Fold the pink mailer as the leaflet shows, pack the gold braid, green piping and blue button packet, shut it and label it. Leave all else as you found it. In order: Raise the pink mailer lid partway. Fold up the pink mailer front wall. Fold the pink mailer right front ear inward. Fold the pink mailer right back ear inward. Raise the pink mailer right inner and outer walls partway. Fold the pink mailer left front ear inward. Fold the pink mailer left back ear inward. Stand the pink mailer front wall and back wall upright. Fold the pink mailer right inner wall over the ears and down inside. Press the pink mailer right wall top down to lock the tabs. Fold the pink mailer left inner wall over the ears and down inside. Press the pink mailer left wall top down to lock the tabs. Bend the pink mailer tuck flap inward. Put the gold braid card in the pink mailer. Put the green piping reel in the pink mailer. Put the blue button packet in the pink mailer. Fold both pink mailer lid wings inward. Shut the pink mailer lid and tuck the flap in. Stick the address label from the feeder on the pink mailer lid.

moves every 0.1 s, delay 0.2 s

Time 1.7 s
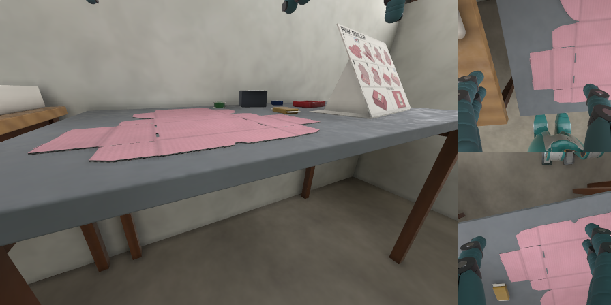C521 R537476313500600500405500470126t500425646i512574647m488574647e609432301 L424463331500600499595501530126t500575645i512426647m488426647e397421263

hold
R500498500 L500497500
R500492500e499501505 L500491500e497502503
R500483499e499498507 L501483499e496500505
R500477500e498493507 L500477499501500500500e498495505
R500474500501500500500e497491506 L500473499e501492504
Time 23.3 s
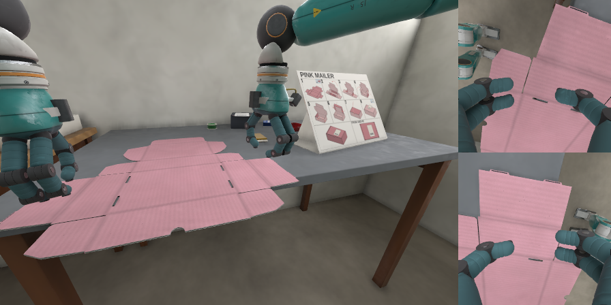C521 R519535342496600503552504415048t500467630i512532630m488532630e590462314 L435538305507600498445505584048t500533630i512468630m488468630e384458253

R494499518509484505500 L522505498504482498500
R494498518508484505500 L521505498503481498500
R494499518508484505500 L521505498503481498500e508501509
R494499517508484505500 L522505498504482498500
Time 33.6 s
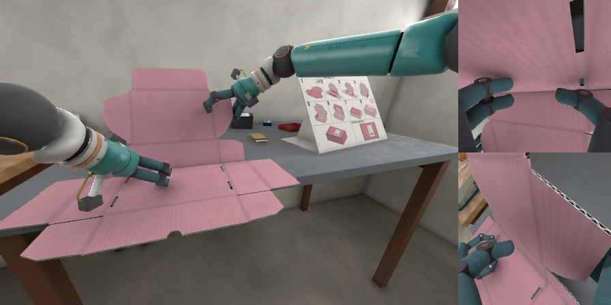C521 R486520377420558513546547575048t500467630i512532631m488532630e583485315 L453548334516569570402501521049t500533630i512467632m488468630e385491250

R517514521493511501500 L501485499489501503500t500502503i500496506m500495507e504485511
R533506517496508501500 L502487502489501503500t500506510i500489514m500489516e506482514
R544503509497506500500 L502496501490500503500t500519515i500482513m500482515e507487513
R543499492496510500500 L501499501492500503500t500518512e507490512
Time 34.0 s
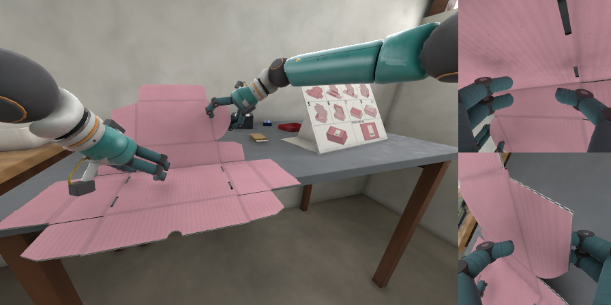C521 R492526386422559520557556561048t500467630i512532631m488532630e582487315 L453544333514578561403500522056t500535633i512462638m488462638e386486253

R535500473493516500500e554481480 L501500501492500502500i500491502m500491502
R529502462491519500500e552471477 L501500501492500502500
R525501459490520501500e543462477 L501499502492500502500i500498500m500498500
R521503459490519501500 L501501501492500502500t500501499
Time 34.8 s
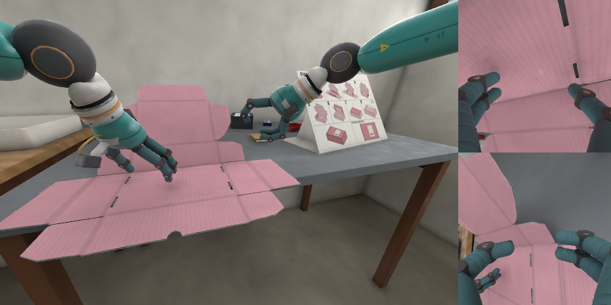C521 R518527362436566540575564515048t500467630i512532631m488532630e614466299 L454543334509590542402500522090t500554645i512447646m488447646e392480261

R505506463490520500500 L501500502492500502500
R495507463490521501500 L501500502492500502500
R486508463490522501500 L500500502492500502500
R482510463489522501500 L501501502492500502500
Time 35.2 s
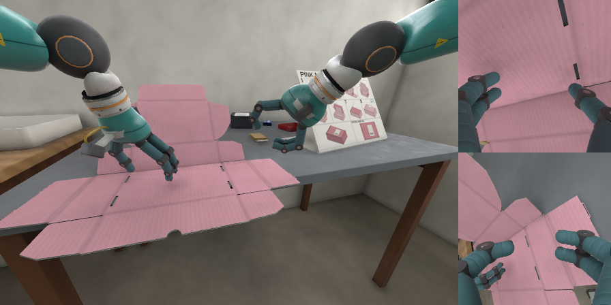C521 R521528348447571547575565488048t500467630i512532631m488532630e619464295 L454543334508594533402500522090t500554645i512447646m488447646e394479264

R481510463489522501500 L501501502492500502500
R481510463489523501500e469526524 L501501501491500502500
R481510463490523500500 L500500502491499503500
R481510463490522500500 L501500502492499503500
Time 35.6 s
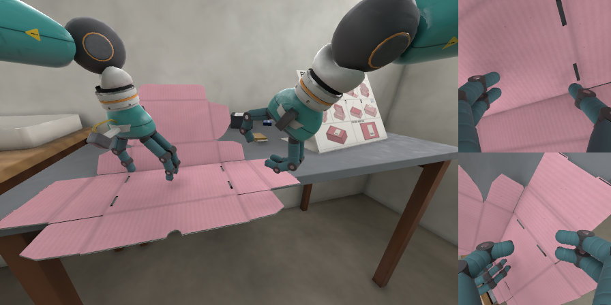C521 R514533330463579550563560451048t500467630i512532631m488532630e609477303 L454543334505598519402501522090t500554645i512447646m488447646e400478269

R482511462489522500500 L501502501492500502500
R482510463489522500500 L501501502492500502500
R481513464490521500500 L501503502492500502500
R479519466490520500500e449521509 L501507501493500502500
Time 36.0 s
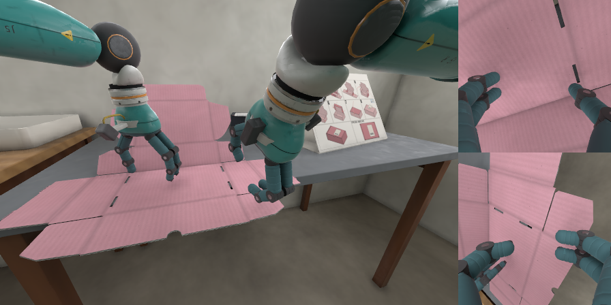C521 R506538314479586546543551425048t500467630i512532631m488532630e589491312 L455544335502600507402500521090t500554645i512447646m488447646e407477273

R478529475493515500500e455506508 L500510501496500501500
R477538488497507500500e467506504 L500510501
R482531502e483508500 L500511500
R489514514 L500512499
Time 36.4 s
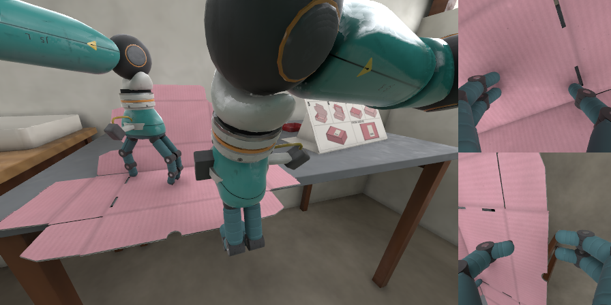C521 R497550303489591541525542413048t500467630i512532631m488532630e570497314 L455547335500600500402500521091t500555645i512447646m488447646e411479275

R493501523 L500513499
R494498526
R496494519499500500500 Li500499501
R498488508498500500500 Lt500498501m500499501
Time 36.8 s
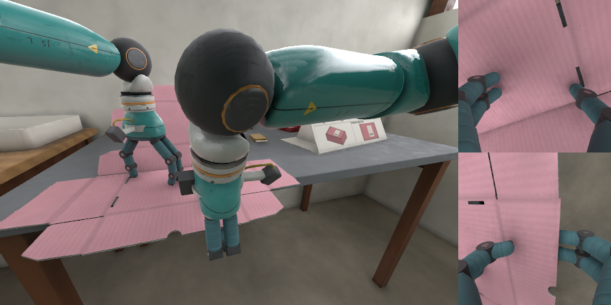C521 R493553311489591541525542413048t500467630i512532631m488532630e569497315 L455547336500600501402500521091t500555645i512448646m488448646e411479276

R499482504498500500500
R499480505497500499500
R497478508496500499500m500499500 Lt500497501i500499502
R496478512495500499500
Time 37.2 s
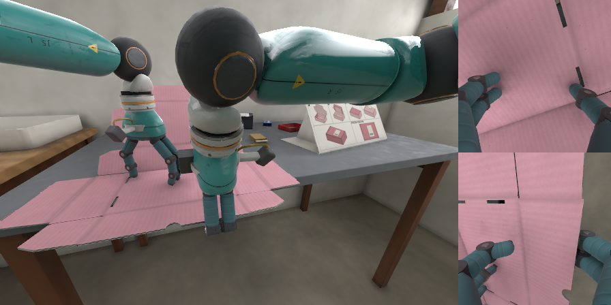C521 R493547313489592538526539412050t500467630i512534632m488534631e569493316 L455547336500600501402500521091t500555645i512448646m488448647e411479276

R495480516495500499500m500497499 Lm500498501
R494483520493500498500i500496498 Li500498501
R494488523492500498500m500495498e496485504
R493492525491501498500i500495498 L500514499499500501500m500498500
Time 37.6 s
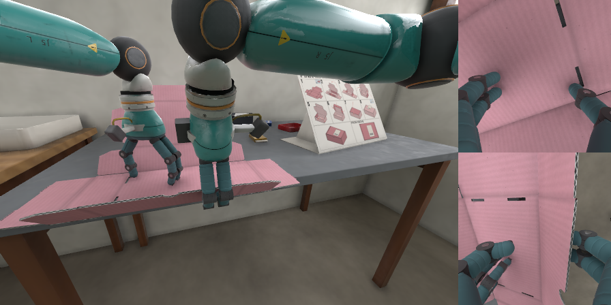C521 R491539319491595531527532409051t500467630i512535632m488535632e568487318 L455547336501600501402501521091t500555646i512447647m488447647e411479276

R493497525492501498500i500494498m500494498 Lt500497501
R494502524492500498500i500494498m500494498 Lm500499499
R495505521493500498500i500494498m500494498
R496506517495500499500m500494498
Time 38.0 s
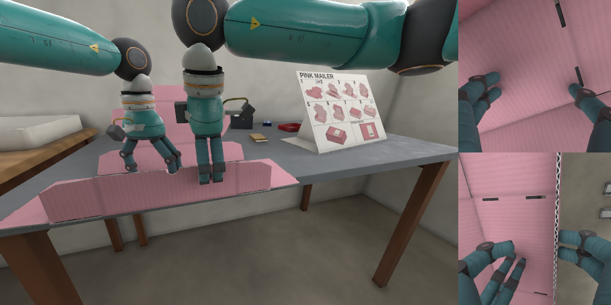C521 R489538327494598521527521406050t500467630i512534631m488534631e566484319 L455547336501600500402501520090t500554646i512447647m488447647e411479276

R497506513497500499500
R498506510 Lt500497500m500501500
R499505507 Li500498500
hold
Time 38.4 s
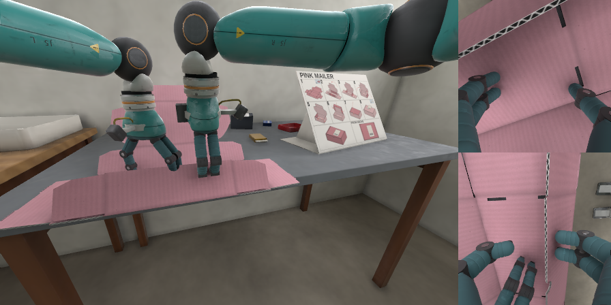C521 R487539332496599514528514405047t500467630i512531630m488531630e563484319 L455547336500600500402500520091t500554646i512447647m488446646e411479276

R501501499
R503498494502501501500i500498500
R504496488505501501500m500498500
R506496483507500501500
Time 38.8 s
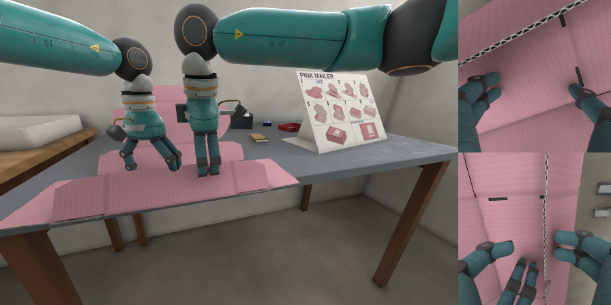C521 R487539331495599515527516405046t500467630i512530629m488530630e564484319 L455547336500600500402500520091t500555645i512447646m488447646e411479276

R506499480507500502500i500500501
R506502479507500502500i500501501m500500501 Lt500496501
R517507483508500502500m500501501 Li500499501m500500501
R532512489508500502500i500502501
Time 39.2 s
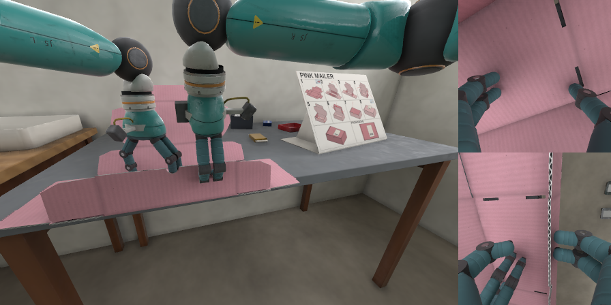C521 R490537323492596525527527407045t500467630i512530630m488529630e568485318 L455547336500600500402500520091t500555645i512447646m488447646e411479276

R541513498506500501500i500502500m500502500
R544512507m500502500
R547513514493500498500 Li500499501
R551515518483500496500
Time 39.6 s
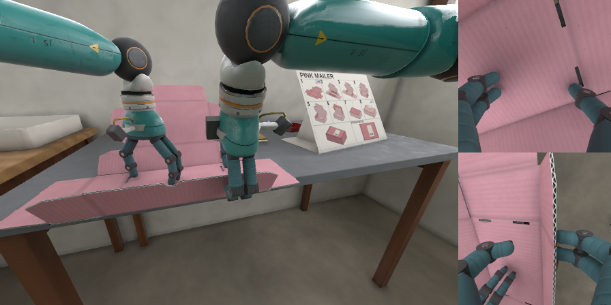C521 R506542321491594534526535410047t500467630i512531631m488531630e584486315 L455547336500600500402500520091t500554645i512447646m488447647e411479276

R538511515484500496500 Lm500501500
R516505507
Lt500496501
hold
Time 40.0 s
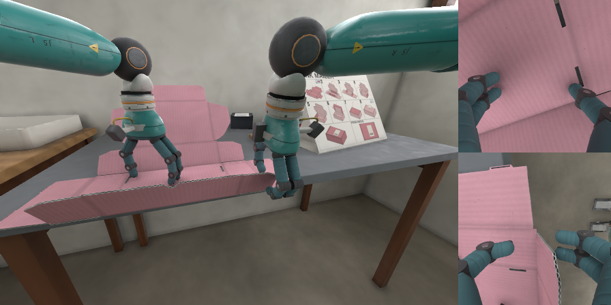C521 R521546326495598517527518405048t500467630i512532630m488532630e597482310 L455547336500600500402500520091t500554645i512447647m488447647e411479276

hold
hold
R499501502
hold
R500501502
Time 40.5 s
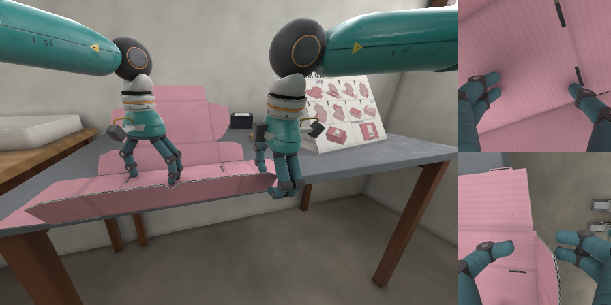C521 R521546326495598517527518405048t500467630i512532630m488532630e597482310 L455547336500600500402500520091t500554646i512447647m488447647e411479276

R500501502
hold
R500501501499500500500
R499500501
R498497502
R497495505
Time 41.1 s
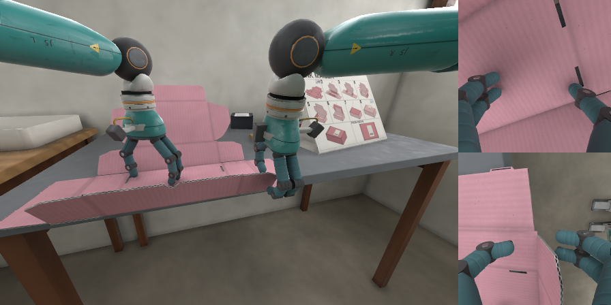C521 R521546327495598517527517405048t500467630i512532630m488532630e597482310 L455547336500600500402500520091t500554646i512447647m488447647e411479276

R497494511499500500500 Lt500495501
R497495517497500499500
R494496521495500498500
R490497521494500498500
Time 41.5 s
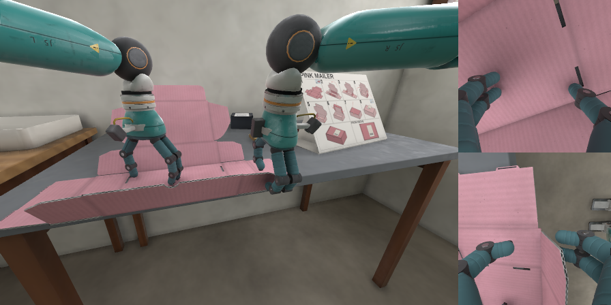C521 R520544330495599516527516405048t500467630i512532630m488532630e595481311 L455547336500600500402500520091t500554646i512447647m488447647e411479276

R486497521493500499500
R482497518493500498500
R477497515494500498500
R475498510495500498500 Lt500495500
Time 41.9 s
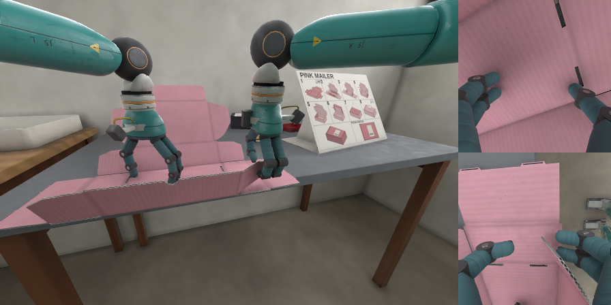C521 R515542338498600506528506404048t500467630i512532630m488533631e586481315 L455547336500600500402500520091t500554646i512447647m488447647e411479276

R475499505m500498500
R475499500499500500500
R474501496
R475502492
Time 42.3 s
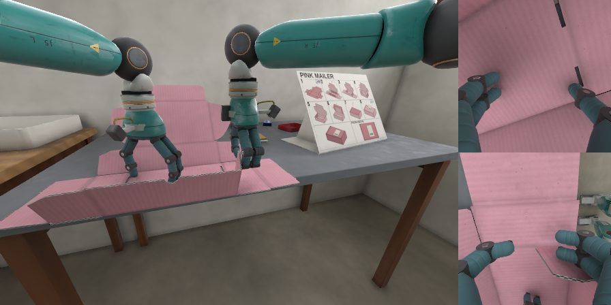C521 R505541340500600500528500404048t500467630i512532630m488533631e574482318 L455547336500600500402500520091t500554645i512447646m488447647e411479276

R479504490500501500500m500499500
R485504491
R490504493 Li500500501
hold
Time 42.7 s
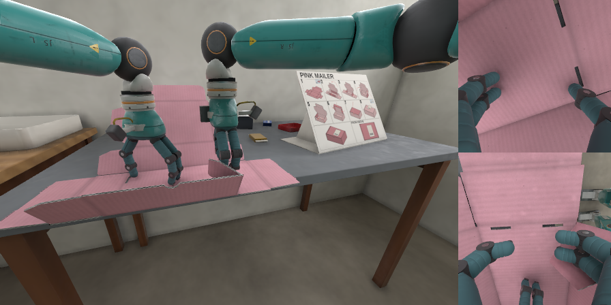C521 R496542337500600500528500404047t500467630i512532630m488531631e568483319 L455547336500600500402500520091t500554645i512447646m488447646e411479276

R503500504
R512498510m500501500 Lt500496501m500502501
R520497513
R524492513
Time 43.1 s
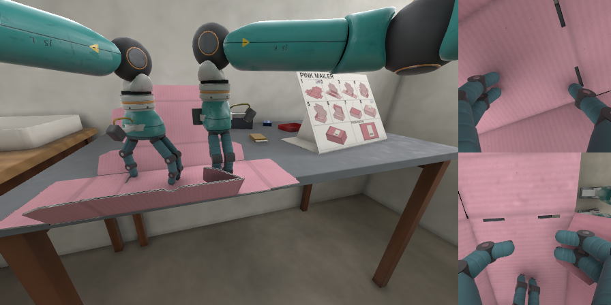C521 R494542335500600500527500404047t500467630i512532630m488531631e566484319 L455547336500600500402500520091t500554645i512447646m488447646e411479276

R524477509m500501500
R524464506 Lt500495501
R523460508
R525470514
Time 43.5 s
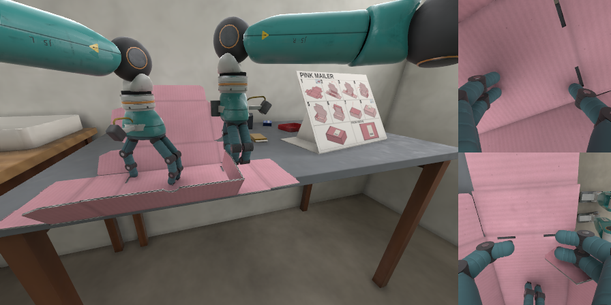C521 R504534340500600500527500404047t500467630i512532630m488532631e577478318 L455547336500600500402500520091t500554645i512447647m488447647e411479276

R530489524
R532508532
R525520536 Lt500495501
R513527538
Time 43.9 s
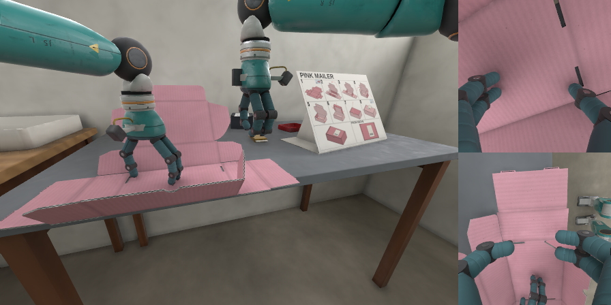C521 R516525348500600500527500404048t500467630i512532630m488532631e584474317 L455547336500600500402500520091t500554645i512447647m488447647e411479276

R500532538 Lm500501500
R492536534
R487541524
R483539512
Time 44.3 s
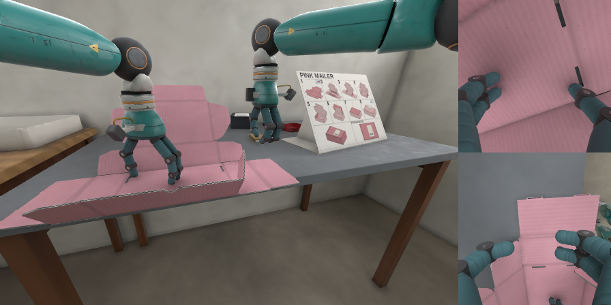C521 R520537363500600499527499404048t500467630i512532630m488532631e577479318 L455547336500600500402500520090t500554646i512447647m488447647e411479276

R479524501
R477508495 Lm500502500
R478501493
R482500491
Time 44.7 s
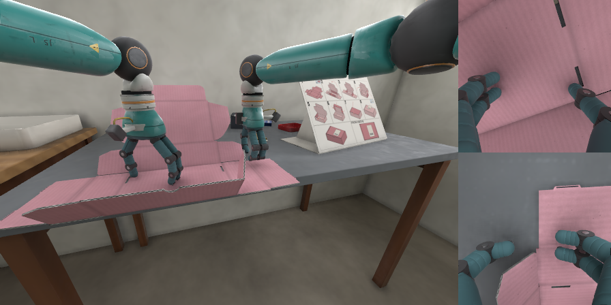C521 R513549367500600500527500404048t500467630i512532630m488532631e568484318 L455547336500600500402500520090t500554646i512447647m488447647e411479276

R492494489498500499500
R500488486495500499500 Lm500501500
R502483482493500498500
R498483479492500498500
